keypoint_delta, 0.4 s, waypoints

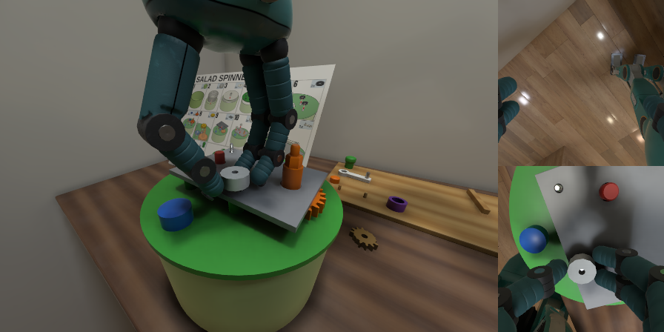R -13 61 126, 0 100 -1, 75 1 66, 22, tips 0 -21 145, 12 18 146, -12 19 146. L -437 -86 -72, -1 100 1, 97 0 23, 112, tips 0 65 146, 12 -64 147, -12 -64 147. Base. Head -14 24. Camera 216, 0 41 91, 100 0 0

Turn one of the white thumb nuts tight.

R499487500498501495503501504t500500500i500502500m500500500 L500500500t500501500i500500500m500500500 B500500500
